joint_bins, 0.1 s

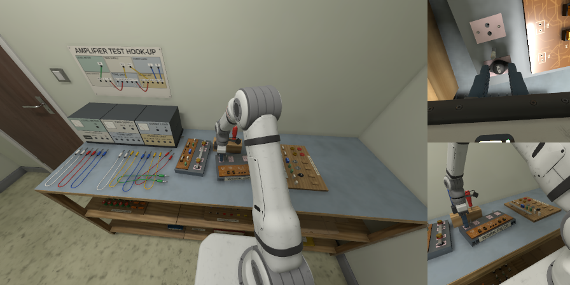R joints -17 39 101 0 41 108, 581 159 58, -1 0 -100, -100 1 1, 29. Torso joints 531. Base. Camera 7 157 717, 73 6 -68, 9 -100 0

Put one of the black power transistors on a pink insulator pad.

129 122 128 128 134 127 73 128 128 128 128
